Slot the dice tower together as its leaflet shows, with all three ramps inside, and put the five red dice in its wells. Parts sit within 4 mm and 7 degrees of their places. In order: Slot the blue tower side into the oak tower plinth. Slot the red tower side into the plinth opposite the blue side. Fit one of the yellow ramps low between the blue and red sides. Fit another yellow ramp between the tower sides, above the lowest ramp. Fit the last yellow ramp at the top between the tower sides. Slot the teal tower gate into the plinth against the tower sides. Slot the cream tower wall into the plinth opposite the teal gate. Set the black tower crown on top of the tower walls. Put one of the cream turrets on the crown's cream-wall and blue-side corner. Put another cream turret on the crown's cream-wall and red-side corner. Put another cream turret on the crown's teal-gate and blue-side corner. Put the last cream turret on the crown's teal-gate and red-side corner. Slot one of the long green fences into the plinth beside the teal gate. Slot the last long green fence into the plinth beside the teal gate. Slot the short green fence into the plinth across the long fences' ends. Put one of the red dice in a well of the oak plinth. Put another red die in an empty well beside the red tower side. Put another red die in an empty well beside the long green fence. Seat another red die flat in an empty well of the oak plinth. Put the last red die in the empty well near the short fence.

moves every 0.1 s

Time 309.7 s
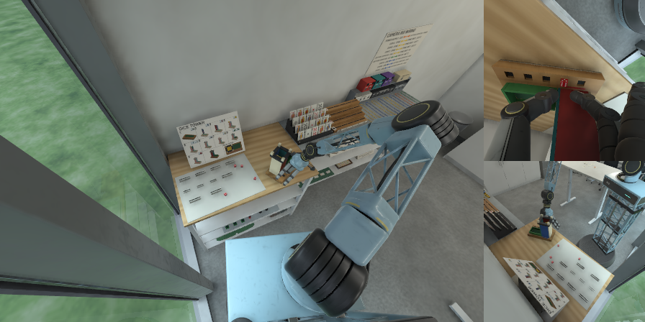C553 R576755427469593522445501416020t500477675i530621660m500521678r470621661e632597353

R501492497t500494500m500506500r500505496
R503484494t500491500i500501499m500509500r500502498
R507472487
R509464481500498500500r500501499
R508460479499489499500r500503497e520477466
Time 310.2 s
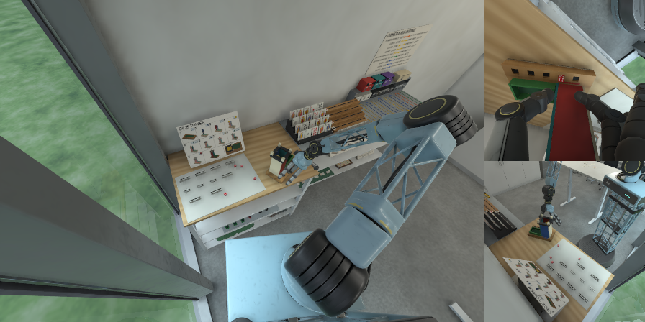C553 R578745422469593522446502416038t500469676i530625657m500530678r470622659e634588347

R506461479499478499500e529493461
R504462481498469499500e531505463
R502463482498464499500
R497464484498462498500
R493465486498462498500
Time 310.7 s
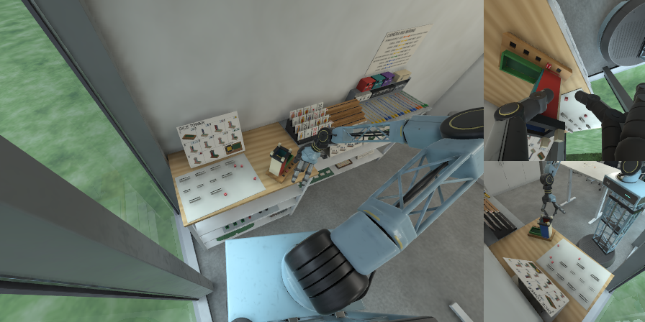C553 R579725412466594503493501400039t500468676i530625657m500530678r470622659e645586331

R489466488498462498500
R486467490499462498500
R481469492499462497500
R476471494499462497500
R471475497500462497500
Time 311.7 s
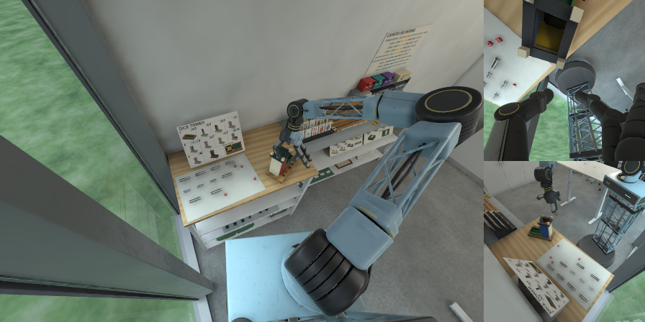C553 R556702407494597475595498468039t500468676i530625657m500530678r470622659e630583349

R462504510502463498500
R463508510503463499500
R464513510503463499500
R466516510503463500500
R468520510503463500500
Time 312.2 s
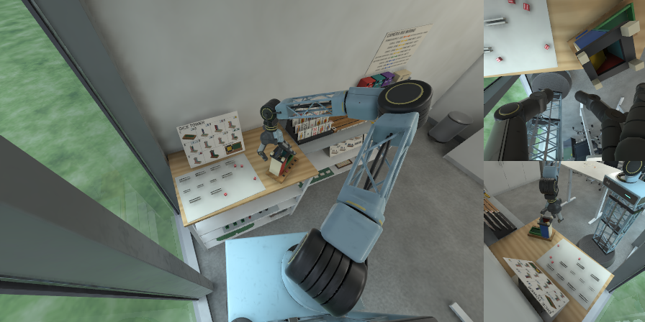C553 R538707413511598481594496533039t500468676i530625657m500530678r470622659e614588364

R469523509503464500500
R472527508503464501500e479521520
R475529508503463502500e484522516
R479533506503463502500e489523513
R482535505503464502500
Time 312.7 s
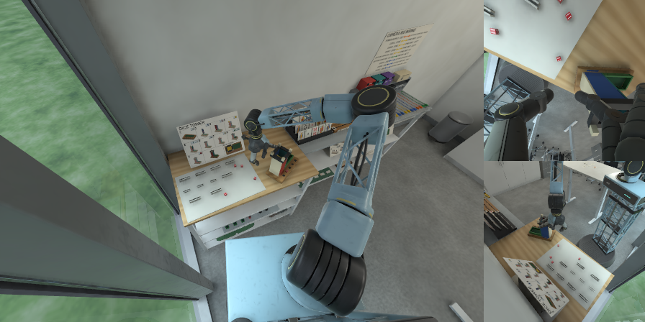C553 R525720417517598494555495583039t500468676i530625657m500530678r470622659e604598374

R484544503503471502500
R486553503502479502500
R492559500501489501500e490540512
R497558497501496501500e493540509
R503550494e497533505
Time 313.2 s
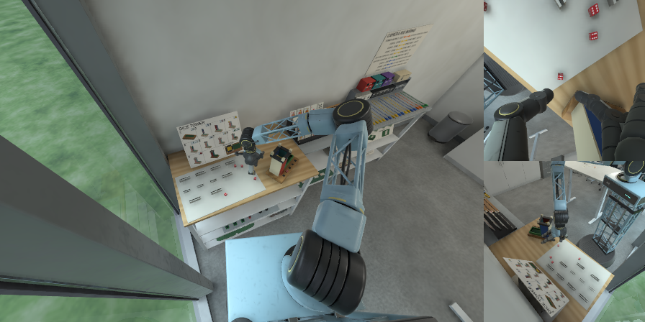C553 R519746418516599501525495597039t500468676i530625657m500530678r470622659e598615380

R506539494e500524502
R506526495e503516500
R504516496e501510500
R503508498501500500500e500504500
R501504499e500503500
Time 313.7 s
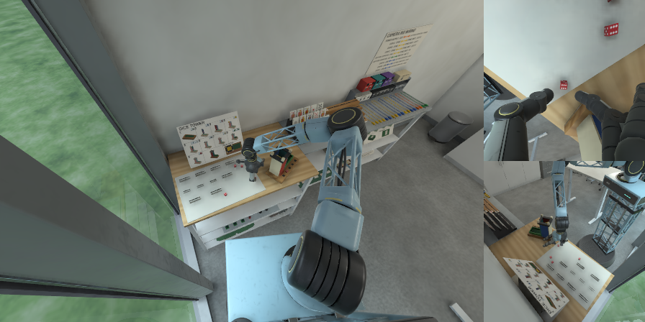C553 R521759416516599502526494596039t500468676i530625657m500530678r470622659e598623381

Re500500500
hold
hold
R500500500
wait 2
R500505500500502500500t500502500m500498500r500502498
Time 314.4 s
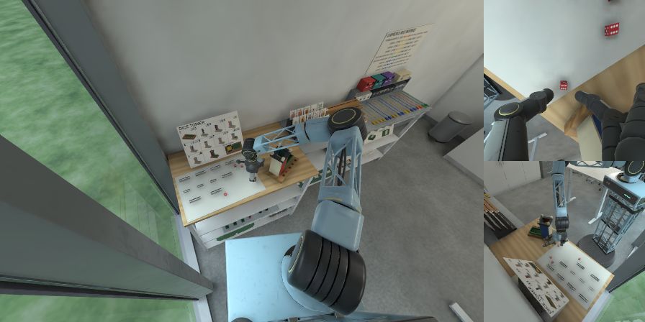C553 R521759416516599502526494596039t500468676i530625657m500530678r470622659e598623381

R500510501500504500500t500506500m500494500
R500515501500504500500t500509500m500491500
R500515500500503500500t500511500m500489500r500503497
R500512499m500493500
R500507500t500503499i500498502m500496499r500502498
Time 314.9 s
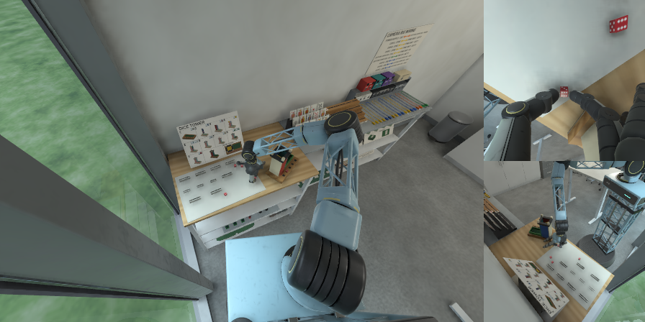C553 R521765416516599501531494595017t500479676i530625657m500519678r470621660e596627382

Rt500500501i500500499m500500501r500504496
Rt500502501m500497501r500504496
Rt500504501m500497501
Rt500502499i500503498m500497499r500504496
Rt500505498i500501499m500493497r500502499
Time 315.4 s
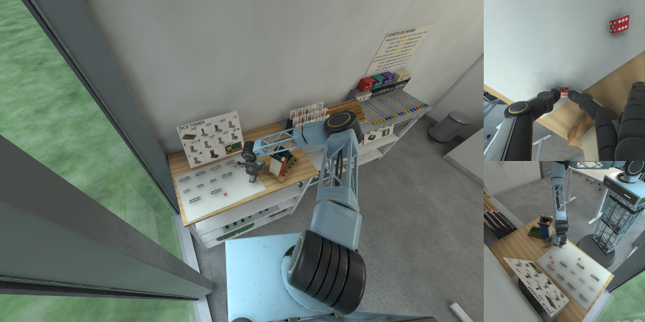C553 R521766416516599501531494595013t500480676i530622660m500517678r470620661e596628382

Ri500498502r500499501
Ri500494505m500494498r500497503
Ri500492506r500495504
Rr500495504
Ri500495503r500495503
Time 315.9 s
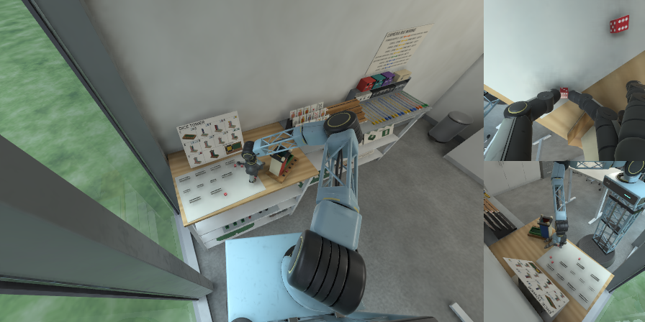C553 R521766416516599501531494595012t500481676i530613666m500516678r470616665e596628382

R500499500i500494504
R500497500i500494504r500497502
R500492500i500494504r500494504e505497499
R500487500
R501485500
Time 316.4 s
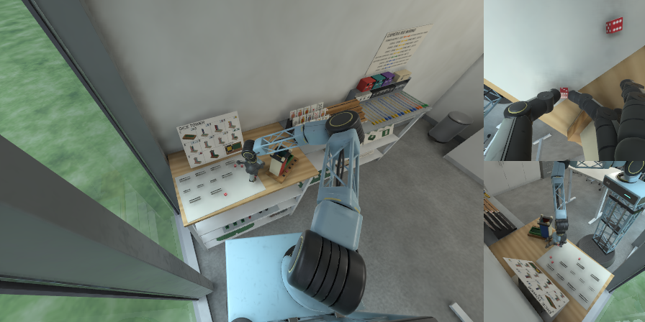C553 R521763416516599502531494595012t500481676i530606671m500516678r470608670e597627381

R501486500
R500491500
R500495500
hold
hold
hold
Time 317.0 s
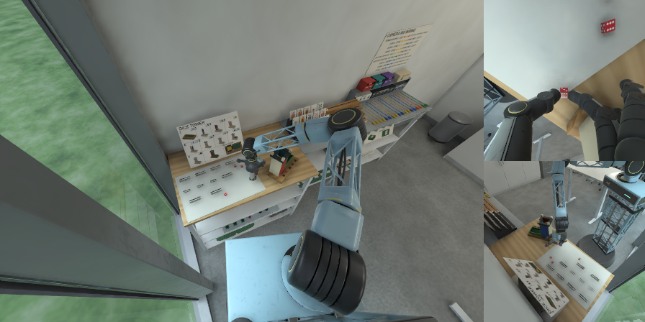C553 R521759416516599502531494595012t500481676i530606671m500516678r470607670e598624381

R499492500
R497481500
R496466500e506480496
R496456499e508473494
R498445497
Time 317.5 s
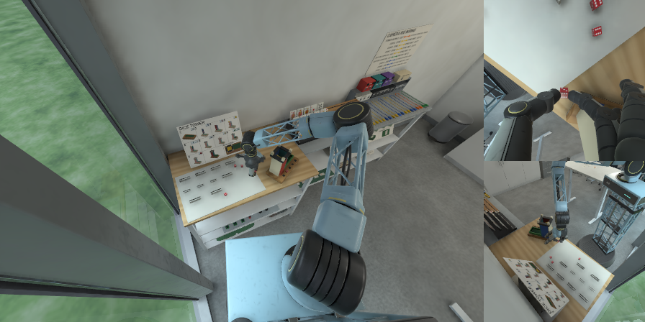C553 R519745416516599502531493595012t500481676i530606671m500516678r470607670e600616379

R499437496
R501432494e512453485
R504432492499502500500e514456482
R509438490498515500500
R512444489498528499500
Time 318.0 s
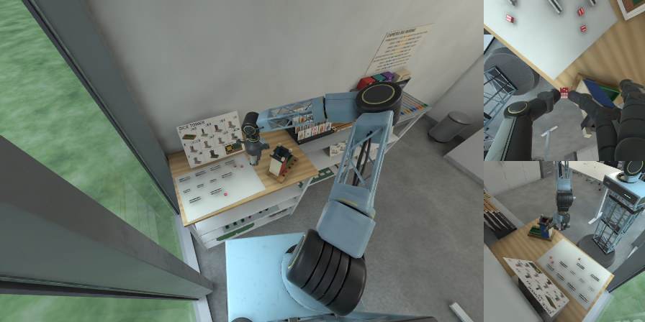C553 R522712412516599500542493590012t500481676i530606671m500516678r470607670e605594372

R515451489497537499500
R517457488497538499500
R522464487497539500500e518476478
R525468485497539500500e521478475
R529475484497539500500
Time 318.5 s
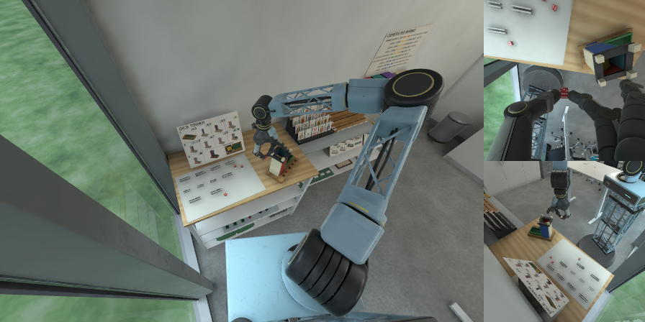C553 R532693405512598487589495545012t500481676i530606671m500516678r470607670e613578360

R532483484497539500500
R535493485497539501500
R537501486497539501500
R538509488497538502500
R536516490498538502500
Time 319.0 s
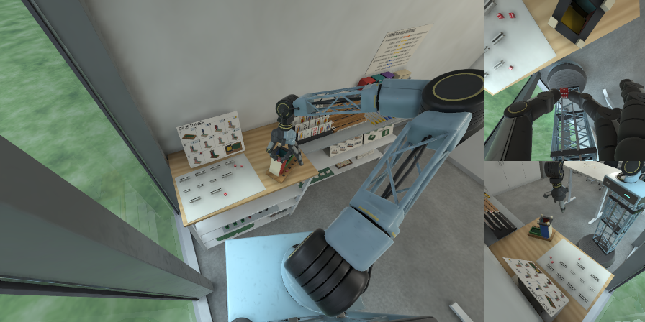C553 R549692398498598480598498480012t500481676i530606671m500516678r470607670e626571345

R534524493498538502500
R532529496499538501500
R529533499499538501500
R527536501499538502500e520514486
R524539504500537502500e518516489
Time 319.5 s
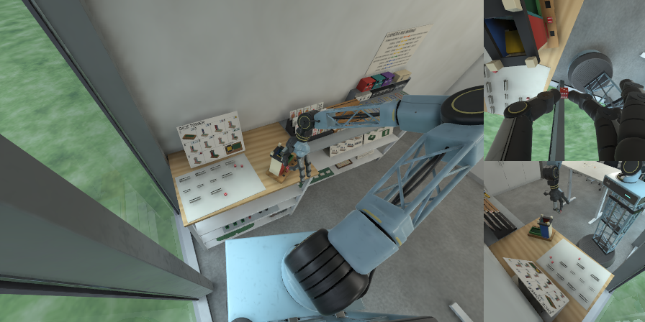C553 R564708397482597484564499423012t500481676i530606671m500516678r470607670e637575336

R522541507501537502500
R517541510501538502500
R513542512501538502500
R510542514501538501500
R507542516502538501500
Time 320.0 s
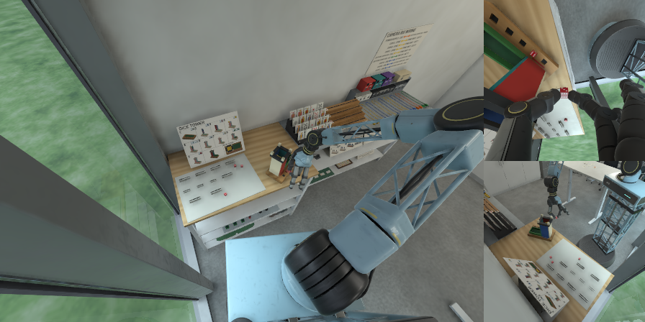C553 R570729403473596499502500400012t500481676i530606671m500516678r470607670e640582336

R503539518502536501500
R501537518502535501500
R500531517502530500500
R498525515502525500500
R497521514502522499500e453488537
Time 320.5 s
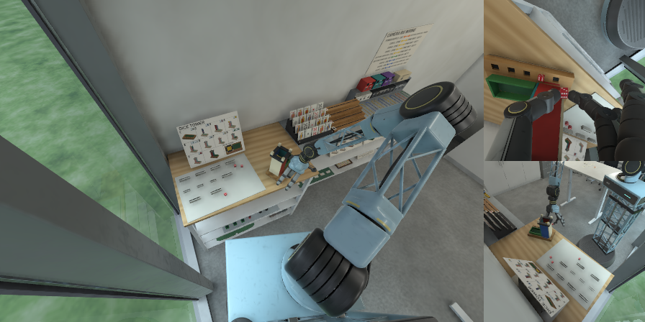C553 R571746412475596515450501413012t500481676i530606671m500516678r470607670e627581351

R496523515501517499500e455497536
R494526517501510500500e461507534
R495524515501505500500e472512526
R497517509e483510517
R499509504
